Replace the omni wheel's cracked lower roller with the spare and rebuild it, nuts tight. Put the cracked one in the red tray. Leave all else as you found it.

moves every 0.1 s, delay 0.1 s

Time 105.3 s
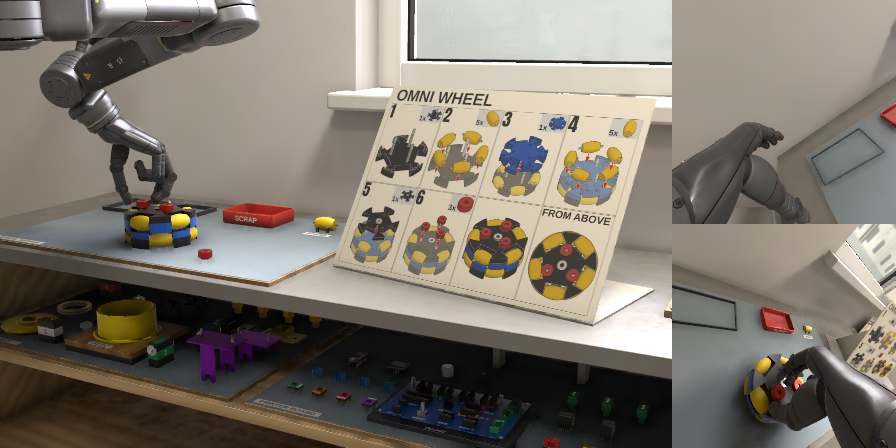C513 R418571608499600500596500529030t515524624i523570625m506569625r490540566l478539559e457496562 L388522667500600500452500412096t515512623i521394624m504394625r487393622l472396602e315520630

R500499499500555499500e472491519
R500498500500554499500e477493514
R500498500500554500500e483496510
R501499500500555500500
R501499499500556500500
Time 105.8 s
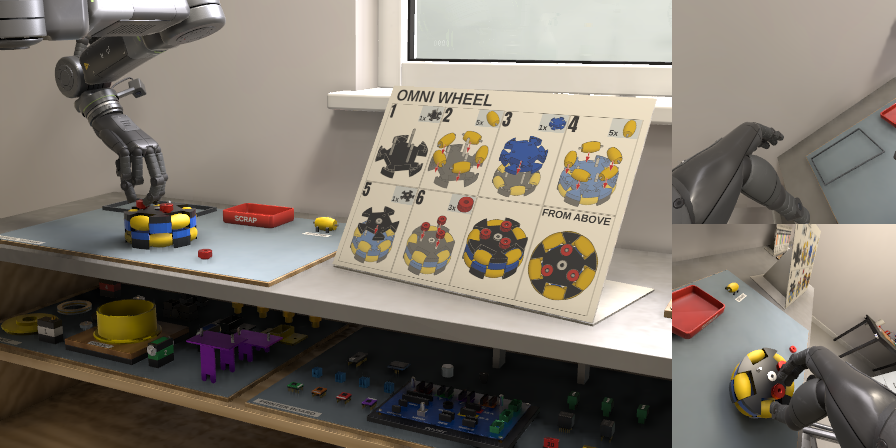C513 R418571608500600500576500435030t515524624i523570625m506569625r490540566l478539559e445495571 L388522667500600500452500412096t515512623i521394624m504394625r487393622l472396602e315520630

R501499499500555501500
R502499499501554501500
R502500498501555500500
R501500498500555500500e523506484
R501500498500555500500
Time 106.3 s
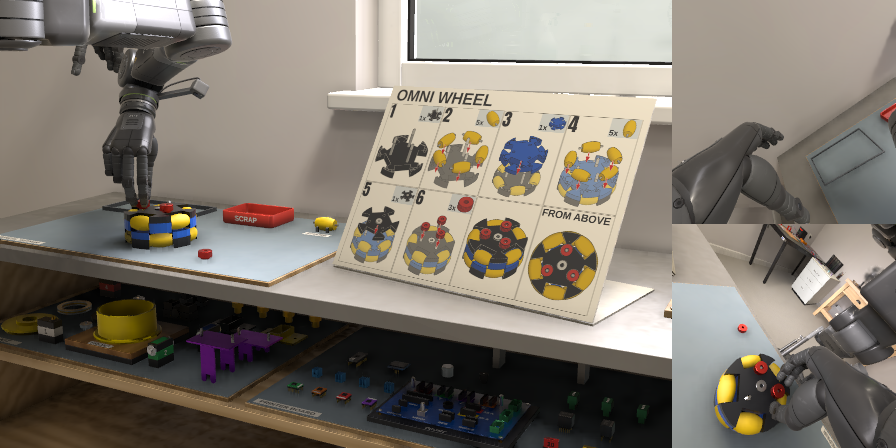C513 R418571608500600500486500401030t515524624i523570625m506569625r490540566l478539559e449502568 L388522667500600500452500412096t515512623i521394624m504394625r487393622l472396602e315520630

R501499499500554500500
R501500498501554501500e537509466
R501500498501555500500
R500500497501555500500
R499500498501555500500
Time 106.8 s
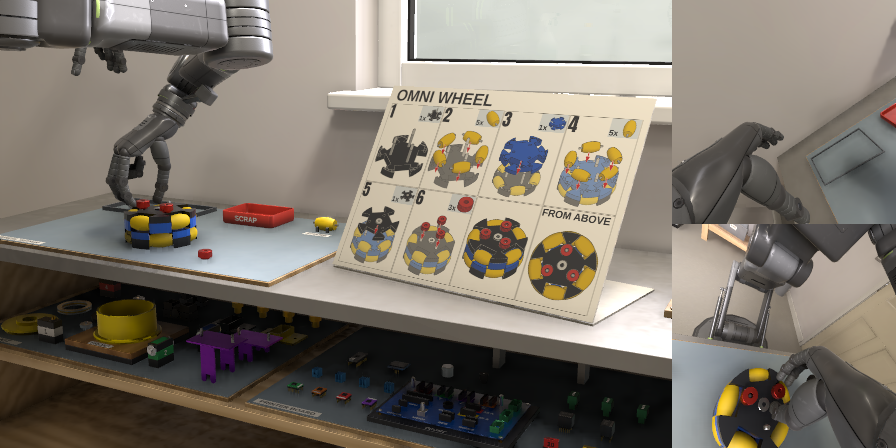C513 R419572608501600499409500459030t515524624i523570625m506569625r490540566l478539559e466504553 L389522667500600500452500412096t515512623i521394624m504394625r487393622l472396602e315520630

R500500498501554500500
R499500499501550500500
R498500499502545500500e511470482
R498499499502536500500
R498499499501527500500e501475497
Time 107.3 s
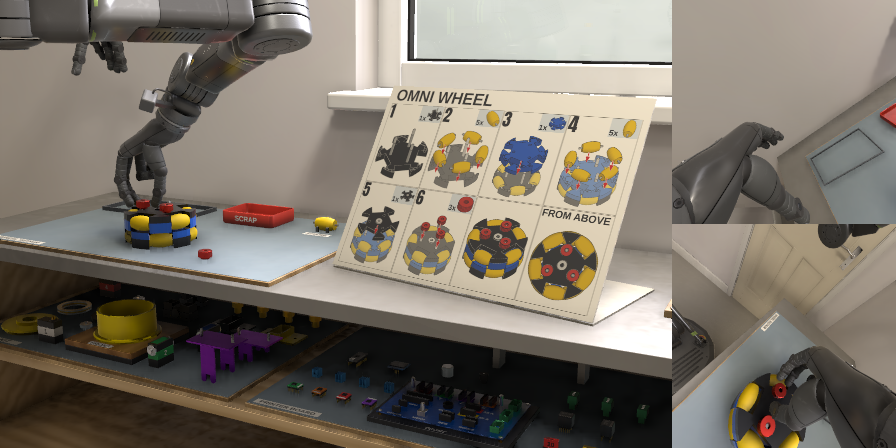C513 R419573608501600499413501550030t515524624i523570625m506569625r490540566l478539559e478496537 L389521667500600500452500412096t515512623i521394624m504394625r487393622l472396602e315520630

R498500498500515501500
hold
hold
hold
Rt500503500i500497500m501498500
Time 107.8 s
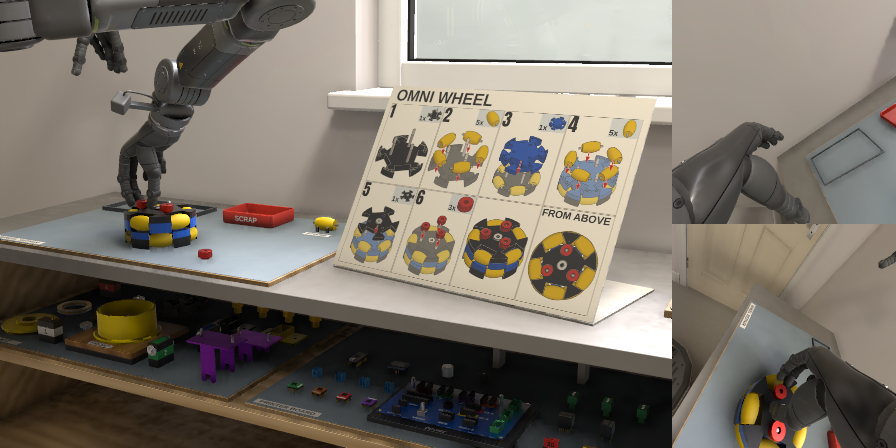C513 R418573608500600500428500570030t515524624i523570625m506569625r490540566l478539559e478490536 L389522667500600500452500412096t515512623i521394624m504394625r487393622l472396602e315520630

R499498499t500505500i500495500m501496500
R499498499500499500500t500505500i500495500
Rt500505500i500495500m500496500
R500499499500498500500t500504500i500495500m500496500
R500499500501497500500t500501500i500499500m500498500
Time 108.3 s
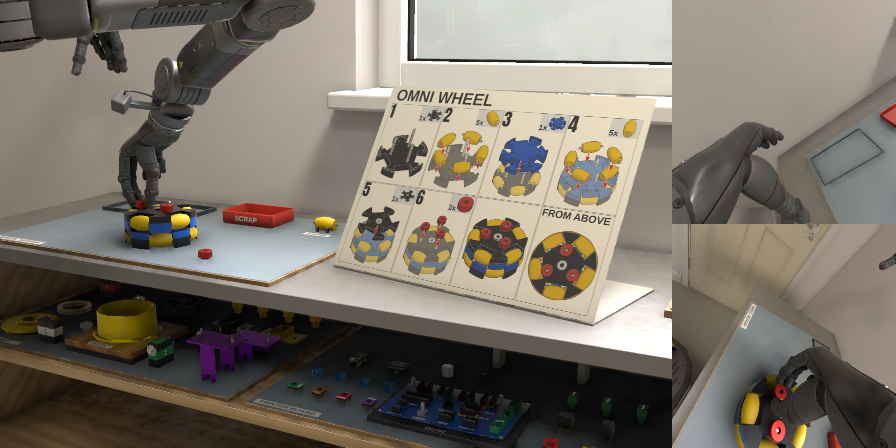C513 R418572608500600500428500569019t515530624i524563625m507564625r490540566l478539559e478490536 L389522667500600500452500412096t515512623i521394624m504394625r487393622l472396602e315520630

R500499500501497500500t500503499i500499500r500500499
R500499499500495500500t500508498i499497499m499498499r500500497l501500498
R500499499500487499500t500507498i500498499m499499499
R500499500500478499500i500496499m500497499r500500497l501500497
R500498500500468500500t500506498r500500497
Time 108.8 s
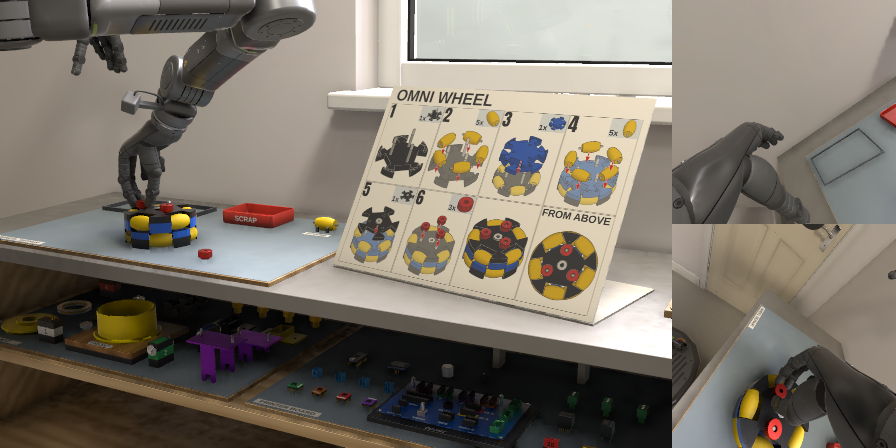C513 R418572608501600500418500557015t516532624i524562625m506563625r490540563l479539558e479493536 L389521667500600500452500412096t515512623i521394624m504394625r487393622l472396602e315520630

R499498500500460500500t499507498i499495499m500496499r500500497l500500498
R499499500500452500500t499509497i499494498r500500497l500500498
R499499500500446500500m500495498r500500497l500501498
R499499500500445500500t499511497i499493498m500495498l501501498
R499498500500444500500t500512497m500494498r500501498l500501498
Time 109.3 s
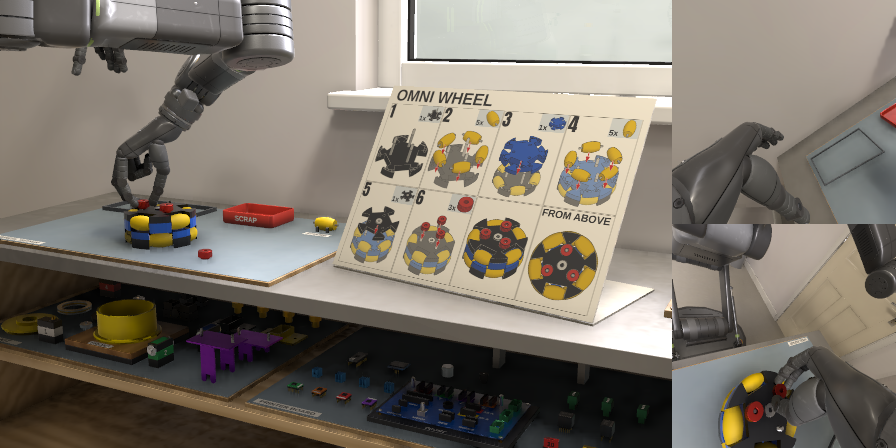C513 R418572608500600501402500480014t516533624i524561625m506562625r490540559l479540554e472503546 L389522667500600500452500412096t515512623i521394624m504394625r487393622l472396602e315520630

R499498500500444499500r500501498l500501498
R499499500500445499500
R499499499500444499500
R499499499500444498500t499512496i499493498r500501499l500501499
R499499499500444498500
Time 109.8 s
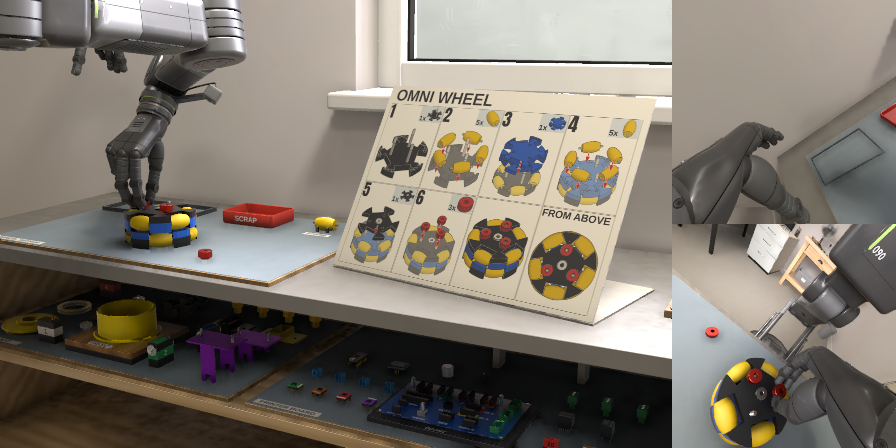C513 R418572608499600501465500406014t516533624i524561625m506562625r490541557l478541552e454504564 L389522667500600500452500412096t515512623i521394624m504394625r487393622l472396602e315520630

R499499499500444498500e476487516
R499499499500444499500r499502499
R500499499500444499500
R500499499501444499500
R500499499501444499500
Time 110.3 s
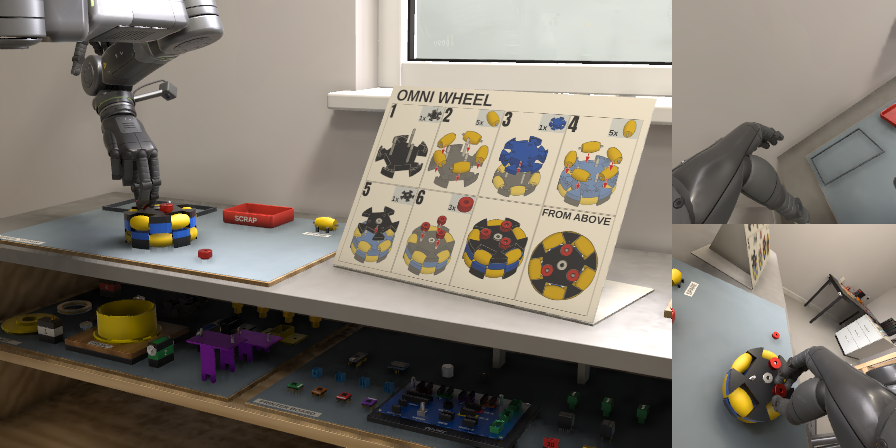C513 R418572608499600500561500421013t516533624i524561625m506562625r490543556l478542551e445498571 L388522667500600500452500412096t515512623i521394624m504394625r487393622l472396602e315520630

R500499499501444499500
R500499499501444499500
R500499499500445500500
R500499498500445500500e521485485
R501499498500445500500e527490480
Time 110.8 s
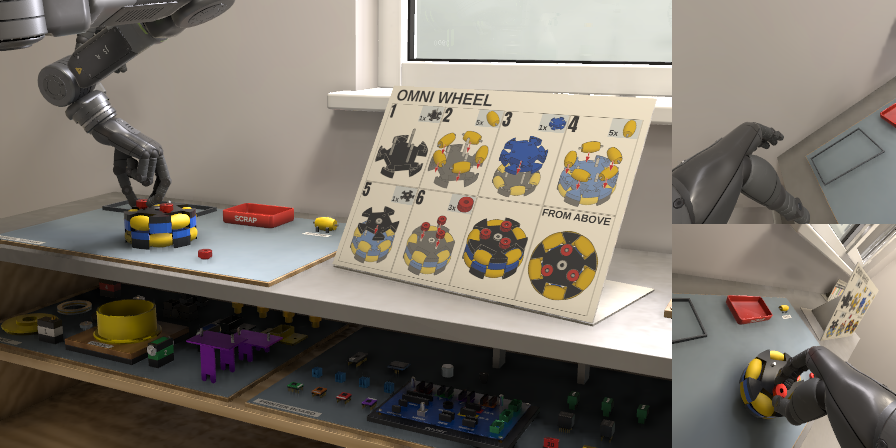C513 R418572608500600500600500509013t515533624i524561625m506562625r490543556l478542551e449488568 L388522667500600500452500412096t515512623i521394624m504394625r487393622l472396602e315520630

R501499499500445500500
R501499499500445500500
R501499499501446500500
R501499499501450500500
R500499499500455501500e530506465
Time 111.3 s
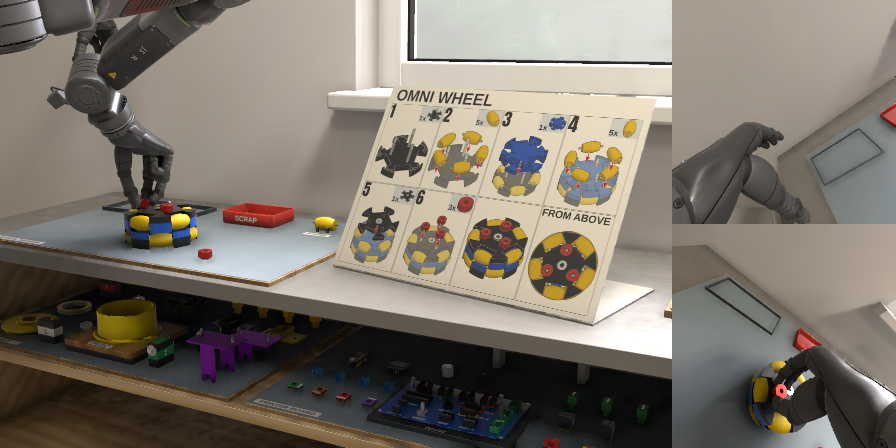C513 R418572608500600500546500589013t515532624i524560625m506562625r490543556l478542551e463482555 L388521667500600500452500412096t515512623i521394624m504394625r487393622l472396602e315520630

R501499500500463501500e528514467
R501499500501473501500e519512476
R501499500501485500500t501511497i499495498m500495498
R500499500500495500500t501512497
Rt501513496i498494498
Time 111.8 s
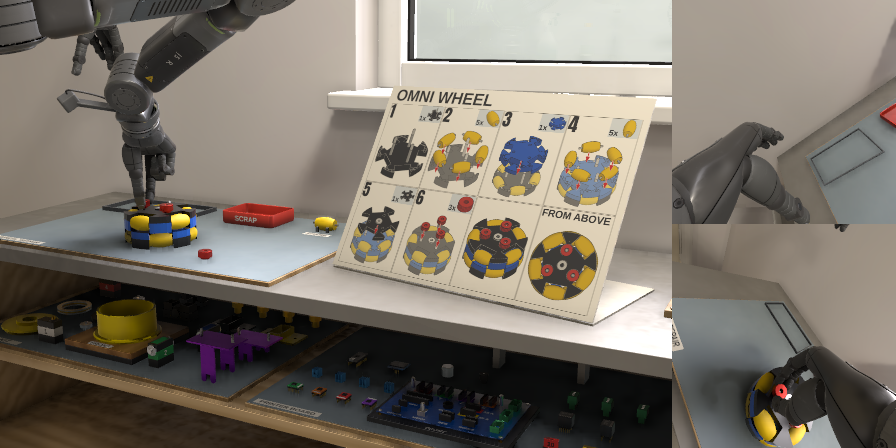C513 R418572608500600500497500600014t515532624i524560625m507562625r490543556l478542551e474484542 L389521667500600500452500412096t515512623i521394624m504394625r487393622l472396602e315520630

R500499500
Rt501510497i499496498m500496498
Rt500503499i500498499m500499499
R500499500500501500500t500499500i501500500m500501500
R500499500500502500500t500499500i500501500m500501500
R500499499500503500500t500499500i500502500m500502500
R500498499500504500500t500498500i500503500m500503500
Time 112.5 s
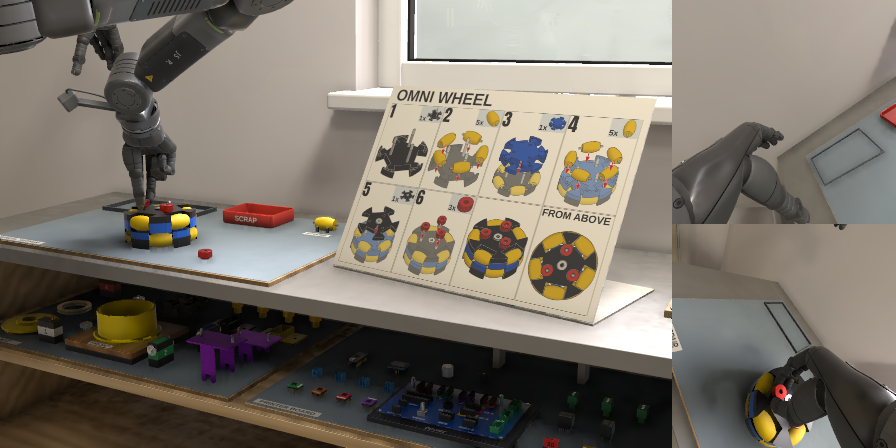C513 R418572608500600500500500600017t515530624i524561625m507563625r490543556l478542551e474484542 L389522667500600500452500412096t515512623i521394624m504394625r487393622l472396602e315520630

R499498499500507500500t500495500i500506500m500506500r500499501l500499501
R499498499500514500500t500494500i500507501m500505501r500499502l500500503
R499498498500522500500t500496500r500498506l500499504
R499498499500532499500r500499504l501498506
R499498499500540499500i500501500r500499507l501498503
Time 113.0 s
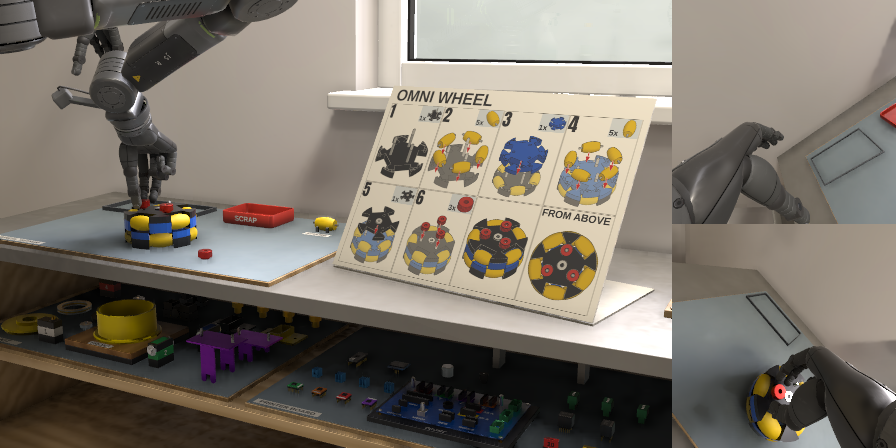C513 R418571608499600500526500597030t515524624i524569626m507569625r490541560l478541555e473487545 L389522667500600500452500412096t515512623i521394624m504394625r487393622l472396602e315520630

R499499499500547500500l500500502
R499499500500553500500r500499503l500500502
R499499500500555499500m500501500r500500502
R499498499500555499500
R499499499499555500500e471511523
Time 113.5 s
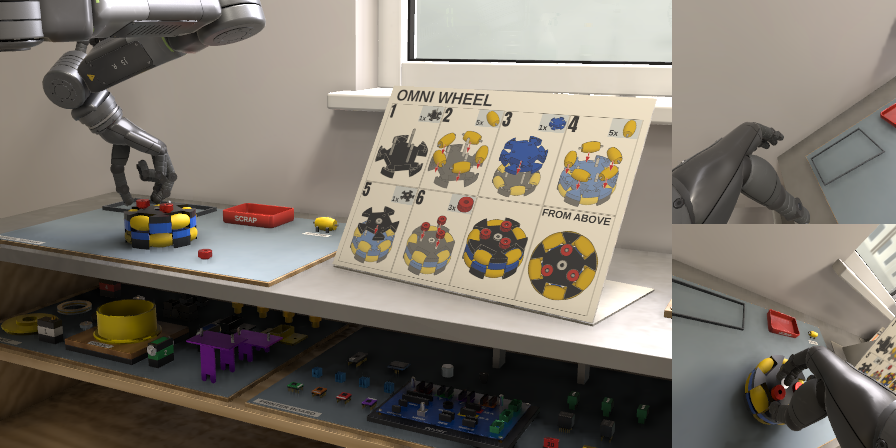C513 R418571608500600501592500539031t515524624i524570626m507570625r490540566l478540559e461495560 L388522667500600500452500412096t515512623i521394624m504394625r487393622l472396602e315520630

R500500499499555500500l501499501e470497522
R500499500499555499500e470488520
R500498500500555499500e476489515
R500498500500555500500e484497509
R501499499500555500500
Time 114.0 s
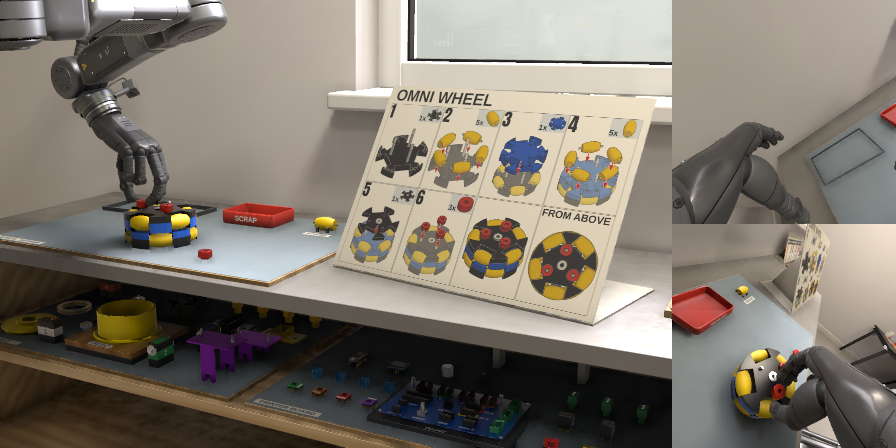C513 R418571608500600500582500443031t515524624i524570626m507570625r490540566l479539560e446495570 L388522667500600500452500412096t515512623i521394624m504394625r487393622l472396602e315520630

R501499499500554500500
R501500498500554500500
R501499499501555500500
R501499499501555500500
R501500499501554501500
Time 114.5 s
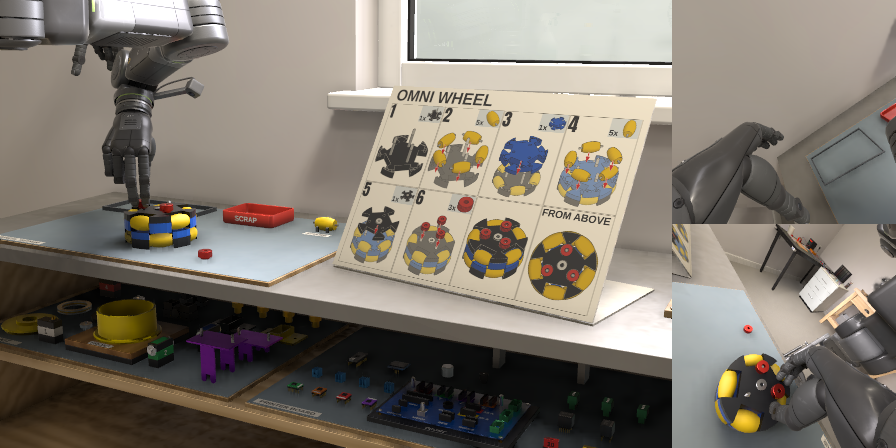C513 R418571608501600500495500400031t515524624i524570626m507570625r490540566l479539560e447501569 L388522667500600500452500412096t515512623i521394624m504394625r487393622l472396602e315520630

R501500498501554501500
R501500498500555500500
R501500498500555500500
R501500498501554500500
R501500498501555500500
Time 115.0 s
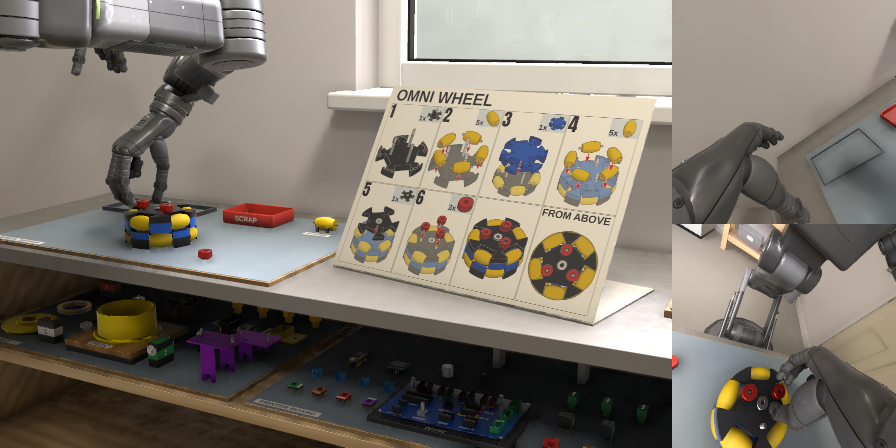C513 R418572608501600499414500450031t515524624i524570626m507570625r490540566l479539560e462504557 L389522667500600500452500412096t515512623i521394624m504394625r487393622l472396602e315520630

R500500498501555500500
R499500498501554500500
R499500498502550500500
R499499499502545500500e513474479
R498499499502537501500
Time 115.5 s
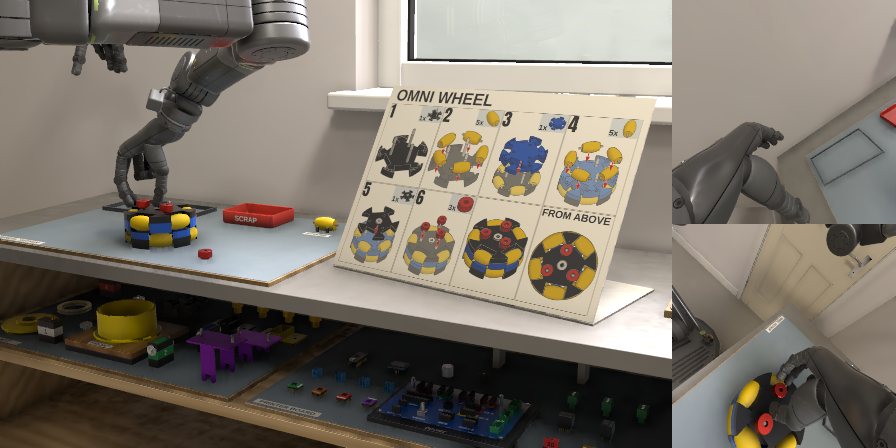C513 R419572608501600499410501543031t515524624i524570626m507570625r490540566l479539560e477500538 L389522667500600500452500412096t515512623i521394624m504394625r487393622l472396602e315520630

R498499499501527501500
R498499498500515500500
R498499499500505500500
hold
hold
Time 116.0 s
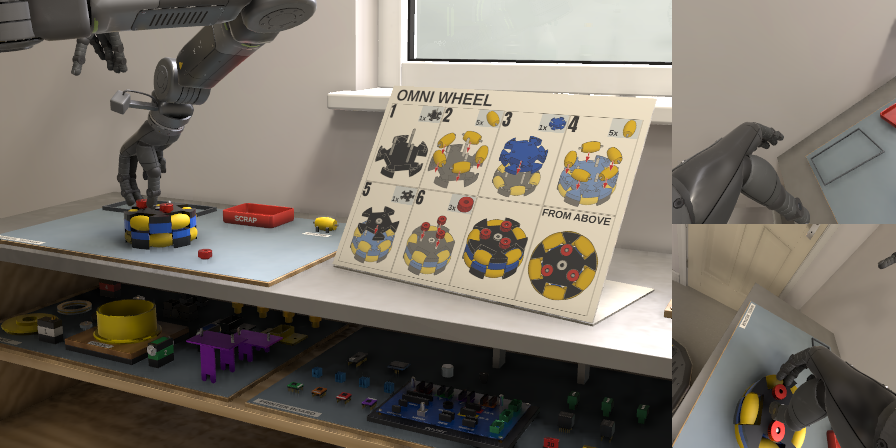C513 R418572608500600500429500570031t515524624i524570626m507570625r490540566l479539560e479490536 L389522667500600500452500412096t515512623i521394624m504394625r487393622l472396602e315520630

Rt500503500i500496500m500497500
Rt500505500i500494500m500495500
R499499499500499500500t500505500i500494500m500495500
R499499499500498500500t500505500i500494500m500494500
R500499499500498500500t500504500m500495500
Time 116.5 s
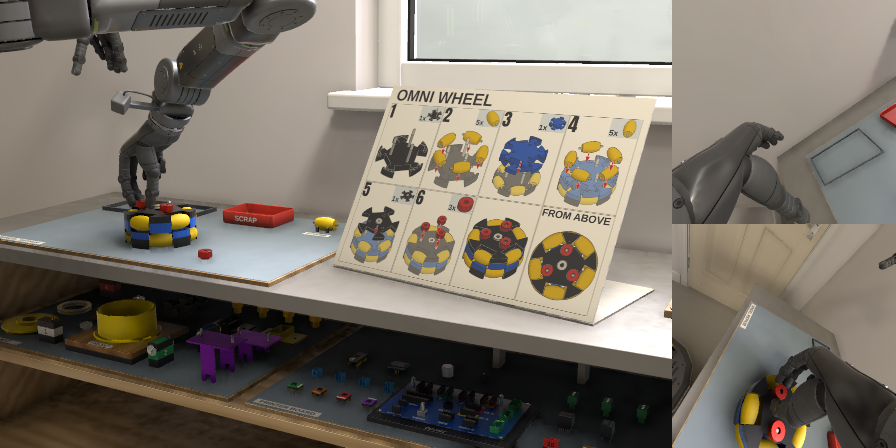C513 R418572608500600500428500569021t515529624i524564626m507565625r490540566l479539560e479491536 L389522667500600500452500412096t515512623i521394624m504394625r487393622l472396602e315520630

R500498499500498500500t500501500m500499500
R500498499500497500500t500505499i499497499m499498499r500500499l500500499
R499499499500494500500t500510497i499495498m499496498r500500497l500500497
R500499499500487499500t501511497i499494498m499495498l501500497
R500499499500479499500t500510497m500495498r500500497l501501497
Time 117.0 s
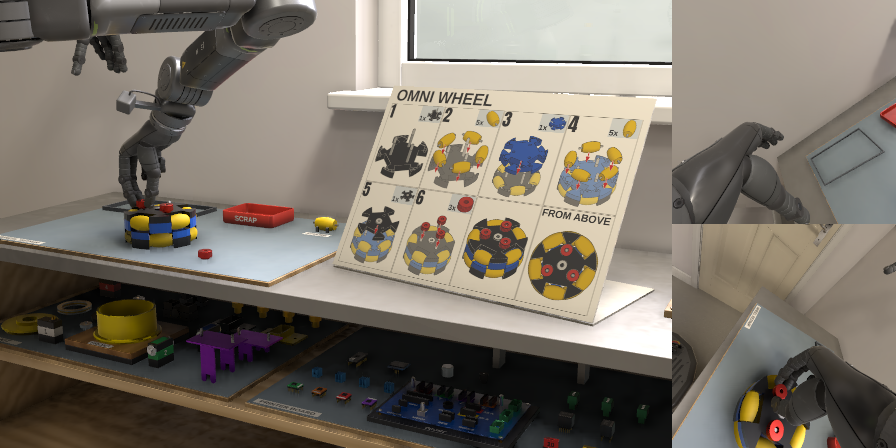C513 R418572608500600500423500563014t516532624i524560625m506562625r490540564l479539558e479492536 L389522667500600500452500412096t515512623i521394624m504394625r487393622l472396602e315520630

R500499500500468500500t500511497i499493498m500493498r500500497l501501497
R500499500500459501500t500512497i499492498r500500497
R500499499500451501500t500512496m500493497r500500497l500500498
R500499499500446500500t499512496r500501497l500500498
R499499500500444500500t499509497i498494498m500495498l500500498
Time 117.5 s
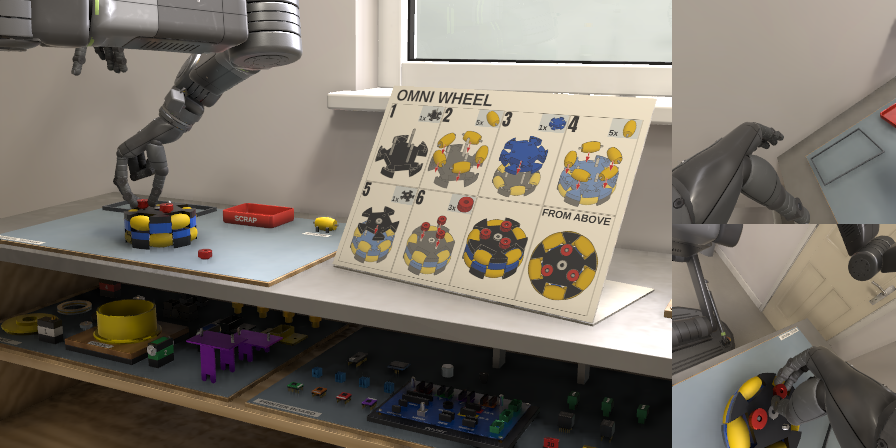C513 R418572608500600500400500499013t516532624i524560626m506561625r490540560l479540554e475503542 L389522667500600500452500412096t515512623i521394624m504394625r487393622l472396602e315520630

R499499500500445500500t499506499i499496499m500497499r500501497l500501498
R499499500501445499500t499506498m500496498
R499499500501444499500r500501498l500501499
R499499500500444499500m500497499
R499499500500444499500r500501500
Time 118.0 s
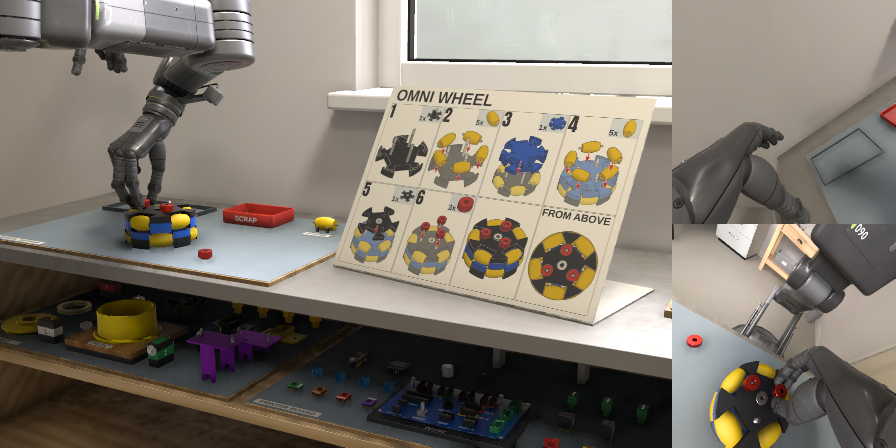C513 R418572608499600500447500415014t516531624i524560626m506561625r490542557l478541551e458505561 L389522667500600500452500412096t515512623i521394624m504394625r487393622l472396602e315520630

R499499500500444499500t499511497i499494498m500495498
R499499499501444499500t499512497i498493498m500494498
R499499499501444499500r499501499
R499499499501445499500e490483507
R499499499501444499500t499510497i499494498m499495498
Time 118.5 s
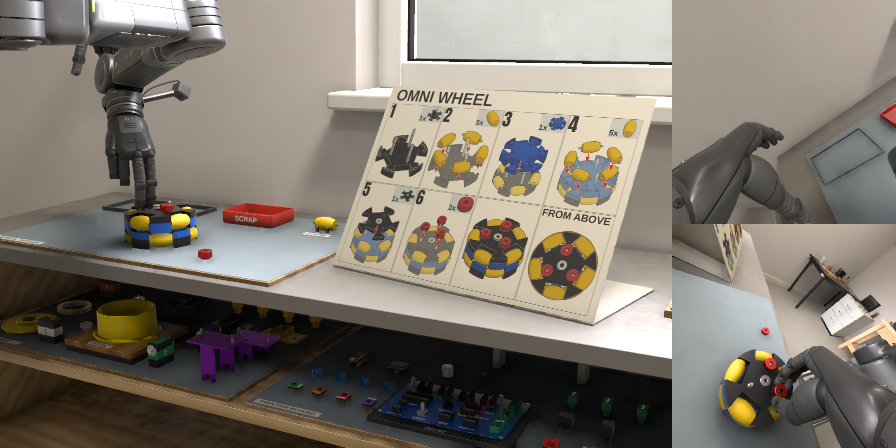C513 R418572608499600500543500410014t516532624i524560626m507561625r490543556l478541551e446501570 L389522667500600500452500412096t515512623i521394624m504394625r487393622l472396602e315520630

R499499499501444499500t498507498i499495498m500496498
R499499499501444499500t498505499i499496499m500497499
R499499499501444500500t498504499m500498499r500499501l501500501
R500499499500444500500m500496499r500499502l501500502
R500500498500443500500t500504499m500497499
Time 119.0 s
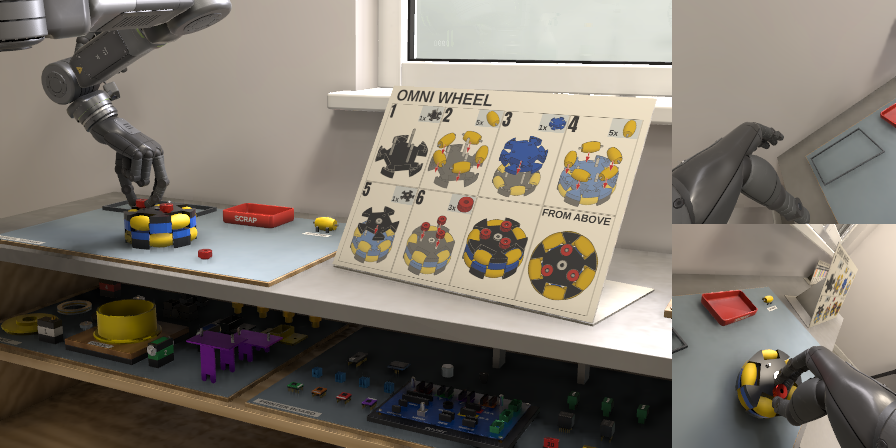C513 R418572608500600500599500488015t514531624i524560626m506562626r490542557l478541552e447491569 L388522667500600500452500412096t515512623i521394624m504394625r487393622l472396602e315520630

R500500498501444500500t501503499i500498499r500500502l500499502e528490479
R500499498501445501500t501503499m500498499r500499502l500499502
R500499498500445501500t501502499r500499503l500499502
R500499498500445500500t501506499i500497499m500497499
R500499498501449500500t501510497i499495498m500495498r500501500l501500500
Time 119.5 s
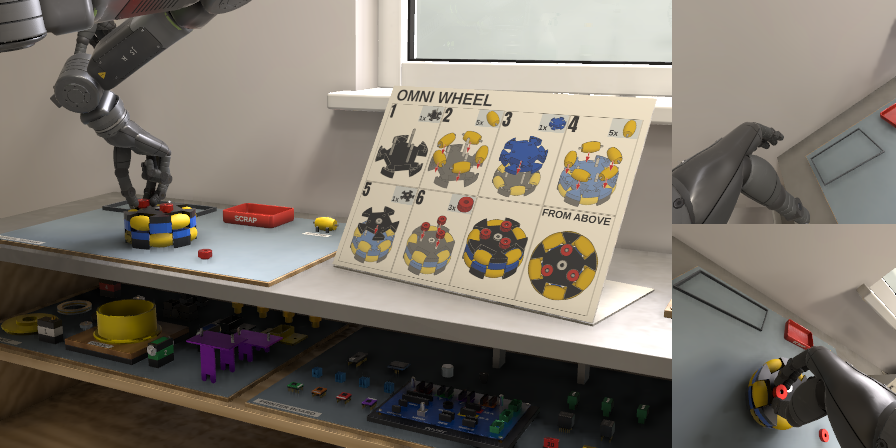C513 R418572608501600499563500578015t515530624i524559625m507562625r490541561l478540555e460484559 L388522667500600500452500412096t515512623i521394624m504394625r487393622l472396602e315520630

R500499498501454501500t501515496i499493498m499493497r500501498l501501498e530500465
R500499498500463501500r500501497e527511468
R500499499500472501500l500501498e521516474
R500498499501484501500r500501497l500501498
R500497499t501511497i498494498m500494498e507506491
